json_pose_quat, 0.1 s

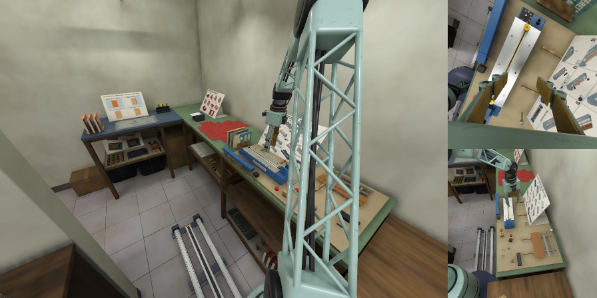R 606 -545 148, 2 0 -100, 32 -95 0, 86. Base. Camera 56 162 648, 72 -45 -53, -53 -85 0
{"arm": {"position": [0.606, -0.545, 0.148], "rotation": [0.000, 0.987, 0.161, 0.008], "gripper": 0.086}, "base": [0.000, 0.000, 0.000]}

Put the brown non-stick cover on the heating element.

{"arm": {"position": [0.553, -0.566, 0.148], "rotation": [-0.002, 0.990, 0.140, -0.001]}}
